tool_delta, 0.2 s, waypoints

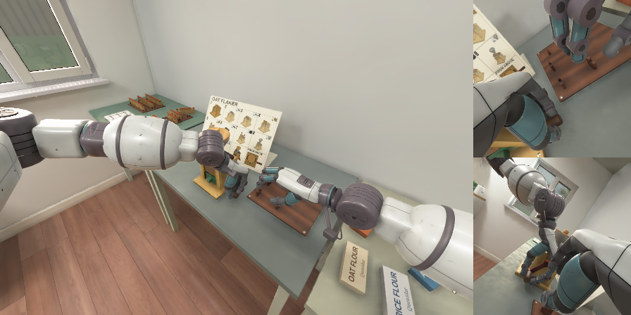R 106 445 400, -46 79 41, -59 -61 52, 45, tips 21 26 153, 30 91 155, 6 91 154. L -11 527 470, -12 99 -12, -66 -17 -73, 17, tips 22 -39 152, 30 -77 153, 6 -77 153. Base. Head 22 37. Camera 572, 0 60 80, 100 0 0

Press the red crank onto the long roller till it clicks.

R500500500500500500501t500500500i500500500m500500500 L500485505505500500486t500497500i500499501m500499501 B500500500 E499500
